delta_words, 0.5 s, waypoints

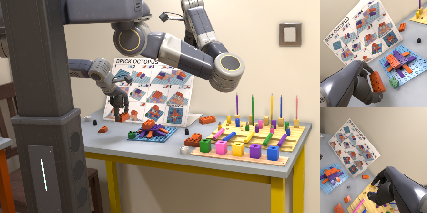R 98 288 1614, 0 100 0, 11 0 99, 9, tips 15 30 124, 15 64 126, 6 43 74, -10 40 66, -22 40 59. L -189 503 1681, -1 100 0, -36 -1 -93, 39, tips 16 -10 124, 15 -83 125, 6 -45 63, -11 -43 56, -22 -42 51. Base. Camera 600, -2 27 96, 100 7 0

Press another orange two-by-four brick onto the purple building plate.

R right 0 close 1t500499500i500499500m500500500r500500500l500500500 L right 111 up 5 away 6 tipaway 0 close 15t500482499i501519498m500500500r500500500l500500500 B500500500
